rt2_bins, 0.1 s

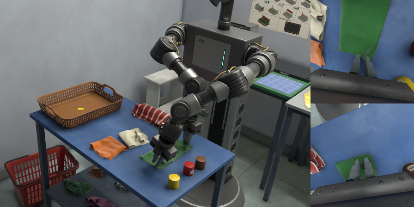R 433 130 27, 0 0 -100, 9 100 0, 14. L 658 142 29, 0 -31 -95, 1 95 -31, 14. Base. Camera 1591 918 947, -67 -58 -47, -68 73 7

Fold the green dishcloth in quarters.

0 128 128 128 128 128 128 223 128 128 128 128 128 128 221 128 128 128
